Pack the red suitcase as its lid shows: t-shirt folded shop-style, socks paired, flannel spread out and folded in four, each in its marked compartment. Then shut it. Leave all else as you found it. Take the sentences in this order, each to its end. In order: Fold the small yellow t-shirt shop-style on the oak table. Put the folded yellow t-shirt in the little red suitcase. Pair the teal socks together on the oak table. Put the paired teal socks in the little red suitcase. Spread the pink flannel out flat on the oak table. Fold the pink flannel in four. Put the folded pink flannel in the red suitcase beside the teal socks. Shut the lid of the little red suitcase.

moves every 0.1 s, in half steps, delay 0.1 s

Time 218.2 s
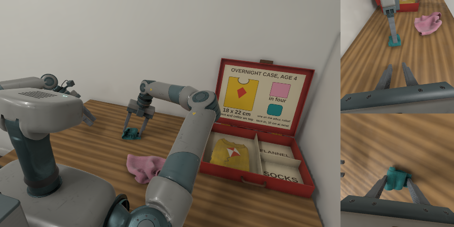C528 R461658481467594499594533504072e535583415 L413645481567575500500500400035e303599426

R512496497499500515500
R512496497499500515495
R510498500499500515500
R510498500499500513500
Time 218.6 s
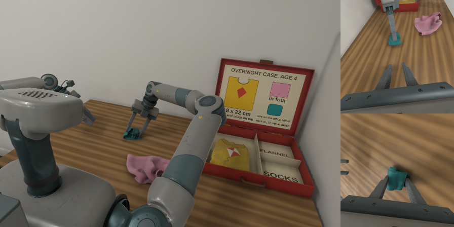C528 R463658480459591498591541504059e541586414 L413645481567575500500500400035e303599425

R508498498500500510500
hold
hold
R501500498500500500503
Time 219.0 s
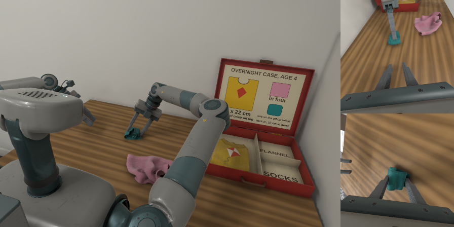C528 R464657481454589498589546504059e545589413 L413645481567575500500500400035e303599425

R501500498500500498503
R501502498e491496504
R501502498500500500497
hold
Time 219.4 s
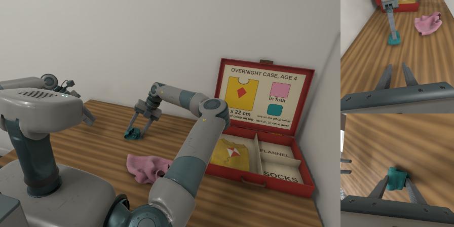C528 R464657481454589498589546504062e545589413 L413645481567575500500500400035e303599425

hold
R499500496500500500503
hold
hold
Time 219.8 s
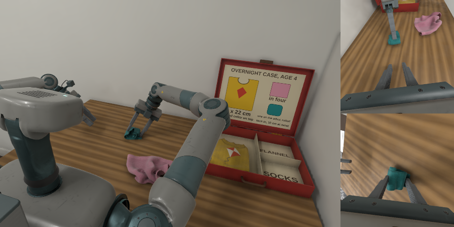C528 R464657481454589498589546504061e545588413 L413645481567575500500500400035e303599426

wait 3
R503500497499500504490
R508500498499500511490
R510502498499500515490
R510500498
